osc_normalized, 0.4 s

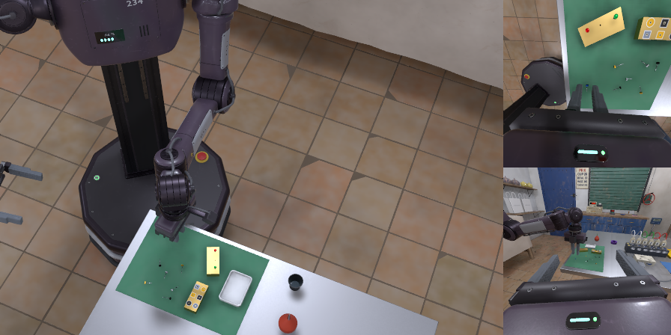R 432 -280 219, 42 90 -10, 90 -41 12, 110. L 505 27 46, -2 -2 -100, 76 -64 0, 18. Camera 1293 -17 1598, -51 14 -85, 24 97 2

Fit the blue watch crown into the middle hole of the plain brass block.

[0.000, 0.000, 0.000, 0.000, 0.000, 0.000, -1.00, -0.003, -0.004, -0.044, 0.000, 0.000, 0.000, 0.72]
